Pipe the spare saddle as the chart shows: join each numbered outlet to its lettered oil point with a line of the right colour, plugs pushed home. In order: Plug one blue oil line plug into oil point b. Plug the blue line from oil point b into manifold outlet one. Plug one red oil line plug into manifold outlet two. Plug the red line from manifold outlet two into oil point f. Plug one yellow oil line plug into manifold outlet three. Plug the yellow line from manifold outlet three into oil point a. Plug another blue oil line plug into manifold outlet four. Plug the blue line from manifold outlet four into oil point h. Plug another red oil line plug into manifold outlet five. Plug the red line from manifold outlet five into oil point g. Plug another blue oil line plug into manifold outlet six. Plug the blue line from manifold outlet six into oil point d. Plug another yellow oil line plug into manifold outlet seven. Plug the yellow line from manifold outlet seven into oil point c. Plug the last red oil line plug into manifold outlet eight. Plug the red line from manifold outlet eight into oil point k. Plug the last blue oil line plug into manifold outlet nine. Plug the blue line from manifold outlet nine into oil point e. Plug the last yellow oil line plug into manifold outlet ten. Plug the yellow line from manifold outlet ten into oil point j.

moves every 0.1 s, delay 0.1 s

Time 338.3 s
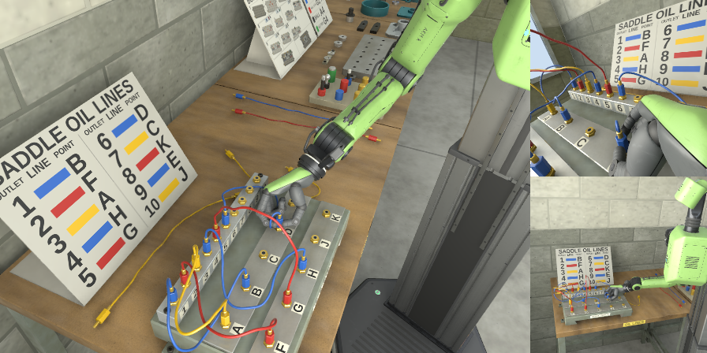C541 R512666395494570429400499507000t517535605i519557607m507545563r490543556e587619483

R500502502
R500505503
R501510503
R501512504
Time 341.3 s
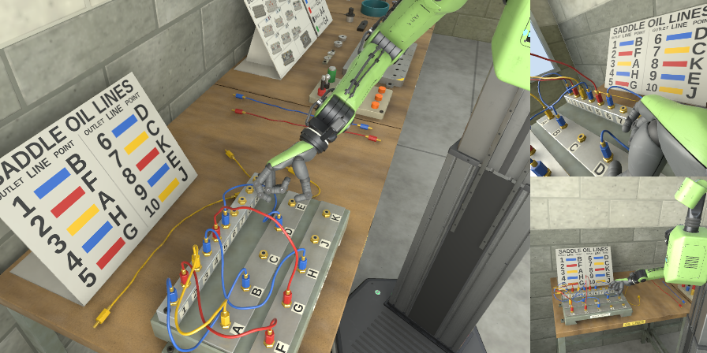C541 R515655406499572430400503505028t516517606i516578609m506543574r490540567e579608498

hold
R500500500500500500500
hold
R499499502503498501500t500505500i500495500
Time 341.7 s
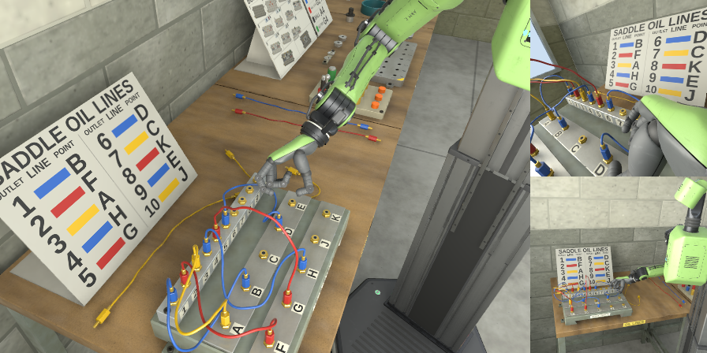C541 R515654406500572430400504505028t516517606i516576607m506543574r490540567e576604501

R496498507507496504500
R492496512513492507500t501505500
R490494516517490509500i501495500
R488494519520489510500
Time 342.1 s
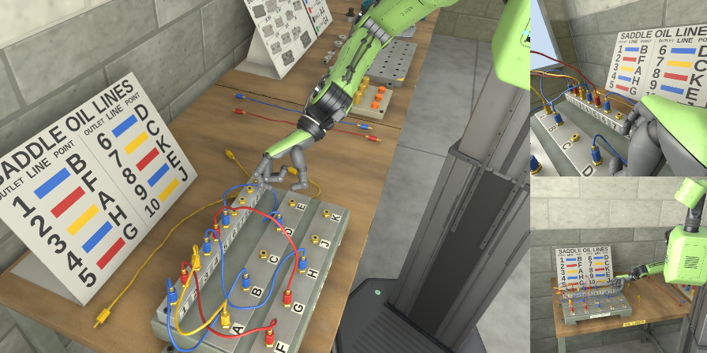C541 R513653410499581441400497497020t516522606i517572607m506543574r490540567e572601504

R487494521522488510500t500501500
R486495522523488510500t500503500
R486496523523488510500t500502500
R484498526524488509500t500502499i500496499r500500499
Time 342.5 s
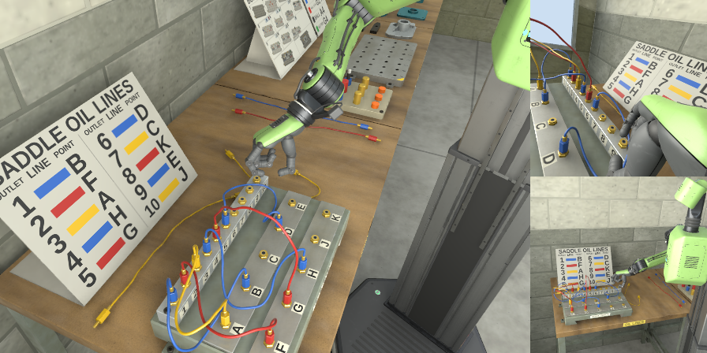C541 R507651421494595469404486476016t517524607i518568607m506543574r490540567e559589508

R482500529524488509500t501501500i500499500
R480506534524489508500t500503499i500497499r500500499
R477513540524490506500t500501501i499501501
R476519545522492505500
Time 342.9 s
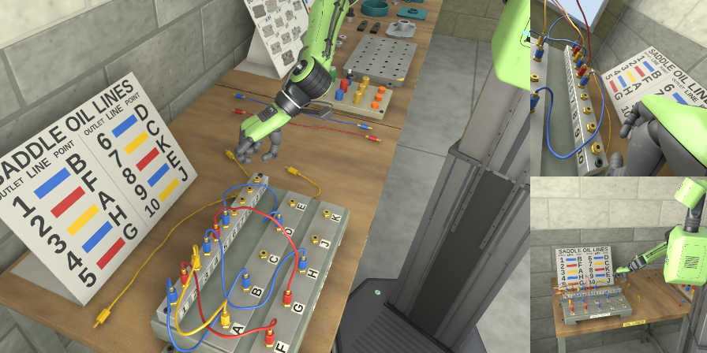C541 R498652435484599502412487455013t517527606i518566607m506543574r490540566e549576509

R476523547518493503500i500501501
R477525549514495501500t500499500
R478526550512496501500
R481524549510496500500
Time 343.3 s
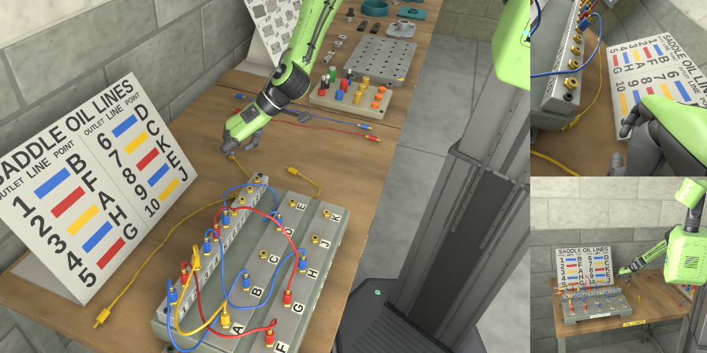C541 R487662457479595525417496445014t517527607i517567608m506543574r490540566e546572510

R484521545507497500500
R487517539505498500500
R490513531504499500500
R493508520503499501500
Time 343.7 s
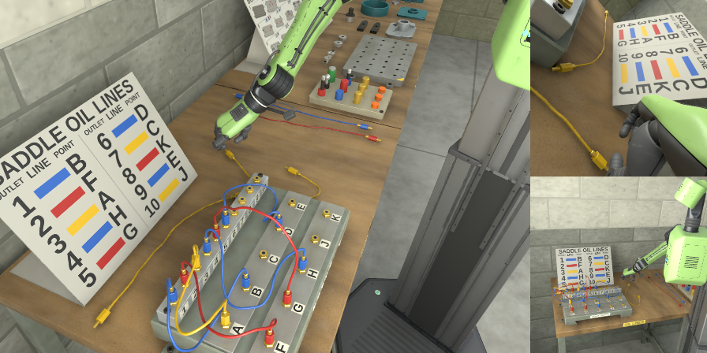C541 R481671476478592533419502441014t517526607i517567608m506543574r490540566e549574510

R497504508
hold
hold
hold
hold
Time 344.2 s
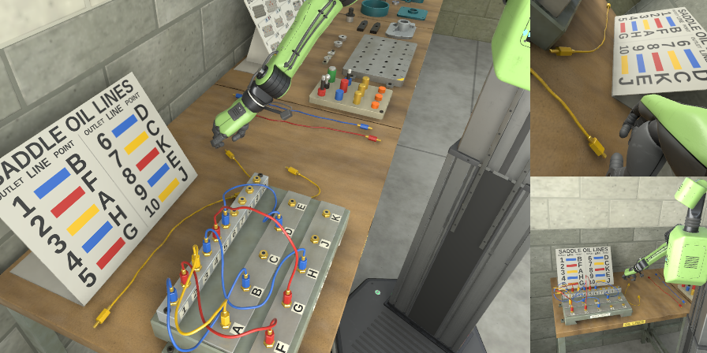C541 R479672479477591535420503440014t517526607i517567608m506543574r490540566e550575510

R502506499
R503513498499500501500
R502518497499500502500
R501520497
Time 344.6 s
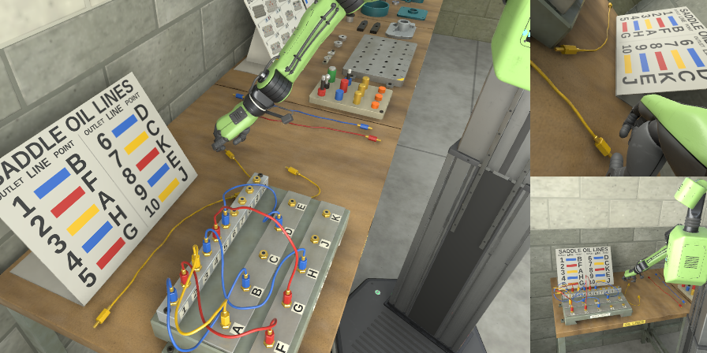C541 R480676479477591534420502440014t517526607i517567608m506543574r490540566e553579510

R501519497
R500516498500500501500
R500509499
R500503500
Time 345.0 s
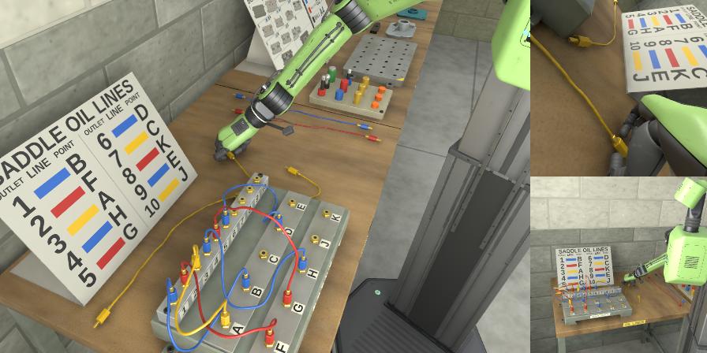C541 R480683478475591534420500440014t517526606i517566607m506543574r490540566e558591506

Ri500501501
hold
Rt501504500i500497501
Rt501505500i500496501
hold
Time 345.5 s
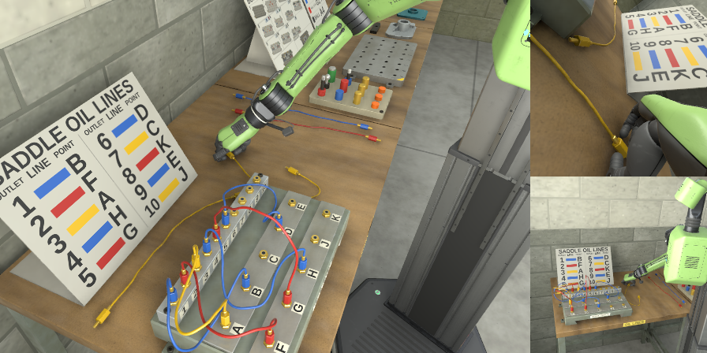C541 R480683478475591533420500440012t517528606i517566607m506543574r490540566e559591506

Rt500503500i500495500
Ri501495500
Rt500502500
Rt500502500i500496501
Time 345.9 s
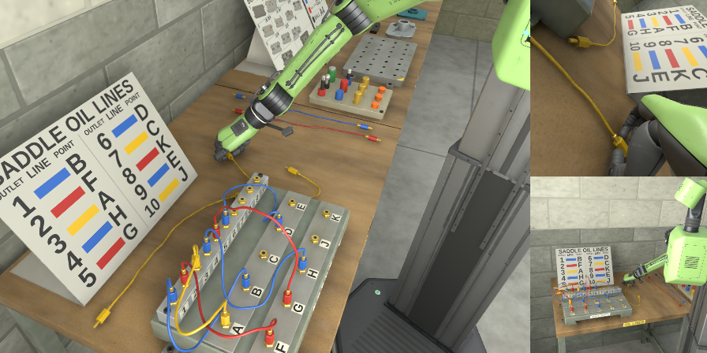C541 R480683478475591533420500440006t517532606i518562607m506543574r490540566e559591506

Rt500503500i500496501
Rt501499500i500499500
Rt501500499i500499499m501500498r500500498
Rt501501499i501497499m501500497r500500497
hold
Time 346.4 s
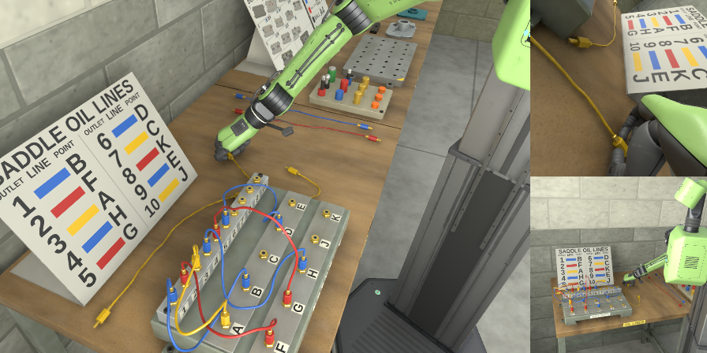C541 R480683477475591533420500440005t517532606i518561607m506543573r490540565e559591506

Ri500497500m500500497r500500497
hold
hold
R500502502501493501500
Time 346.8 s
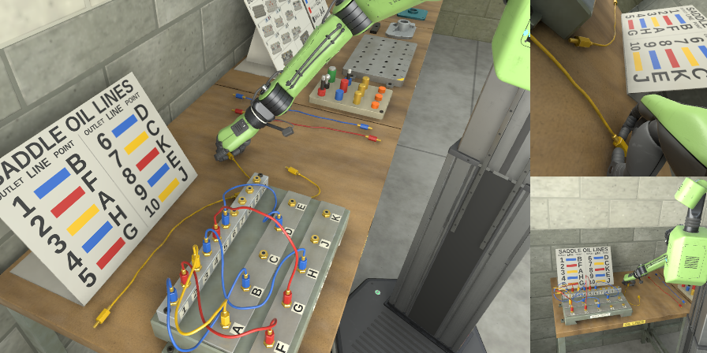C541 R480683478475591533420500440004t517533606i518560607m507543569r490540561e559591506

R501502502502486502500
R501502501504480503500
R501502501505476505500
R501502501505473506500
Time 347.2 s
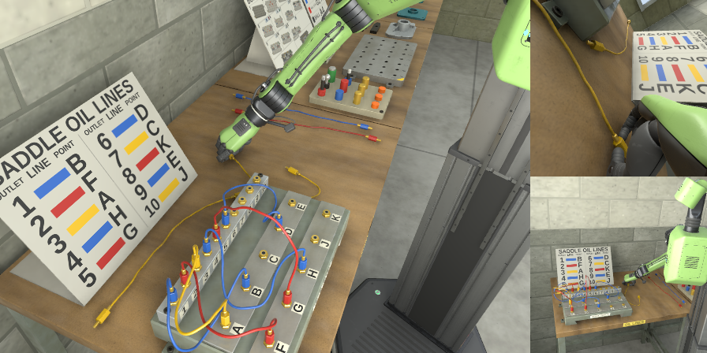C541 R480683477464589530435500424004t518533606i518560607m507543569r490540561e558590507

R502502502505472508500
R502502502505473511500
R502502502505474513500
R502503502504476515500
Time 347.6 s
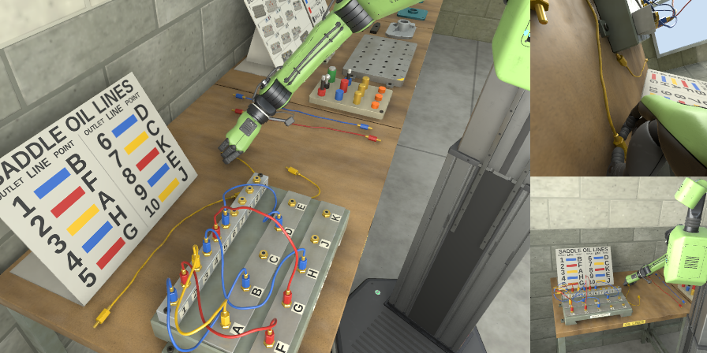C541 R479683477443580517470499405004t518533605i518560607m507543569r490540561e559590507

R502503502503478516500
R502503502502483515500
R502502502501488513500
R502502502501493508500
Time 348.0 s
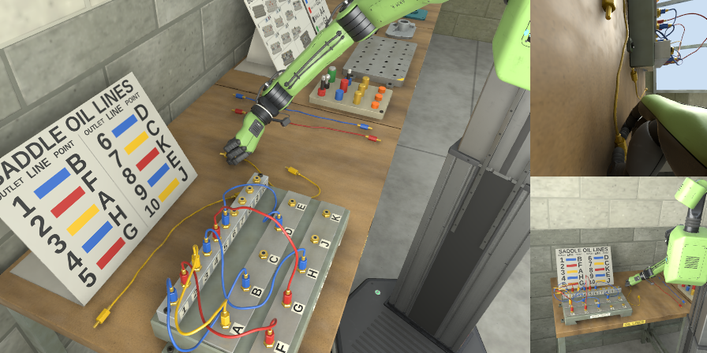C541 R479682476424565500499499400004t517533605i518560607m507543569r490540561e561595505

R501502501
hold
hold
Rt500505499i501493497r500501500
R501499502500499499500t501512495i502487493m500501499r500501499
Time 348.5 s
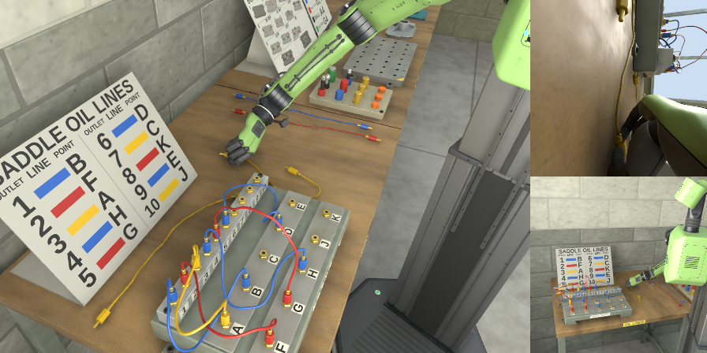C541 R479682476421561497503500400004t517533605i518560607m507543569r490540561e562596503

R505487503500495496500t502518491i504482489m500500497r500501498
R506473502498489493500t503519490r500501497
R499459498495485493500t502518491i503484491m500500497
R489449494491483494500t502516492i503486492m500500497r500501497
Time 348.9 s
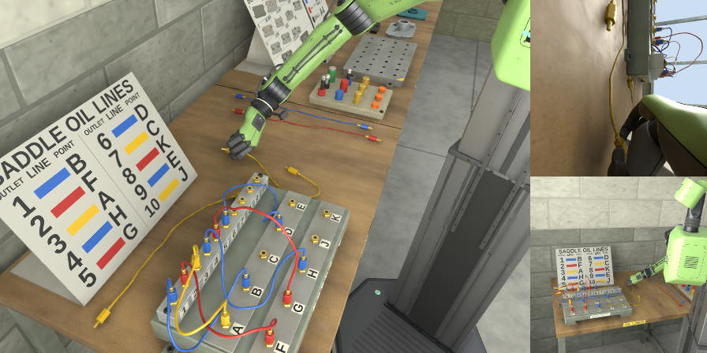C541 R480677477425565491511498401002t517534606i518558607m507543567r490542559e559589508

R484442492490481495500t501517490i503485490m500501498
R484439492490480495500t502519489i503483489m500501498r500501498
R485437492492481494500
R486436492494481494500m500501499
